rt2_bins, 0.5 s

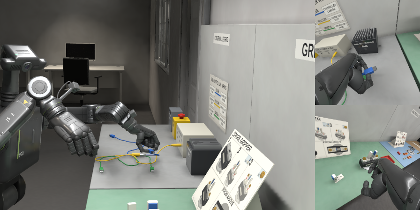R 448 -358 1124, 20 23 -95, 84 -54 5, 14, tips 17 26 106, 17 68 108, 6 43 75, -10 40 66, -21 39 60. L 510 296 952, 26 -24 -93, -77 -63 -5, 4, tips 19 -33 106, 18 -59 108, 6 -45 63, -10 -43 56, -22 -42 51. Base. Camera 835 -1508 1484, -16 97 -17, 99 17 2

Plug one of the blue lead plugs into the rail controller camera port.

0 128 128 128 128 128 128 216 128 128 128 128 128 128 128 128 128 128 128 128 128 128 128 120 222 129 128 130 200 255 128 128 128 128 128 128 128 128 128 128 128 128 128 128 128 128 128 128
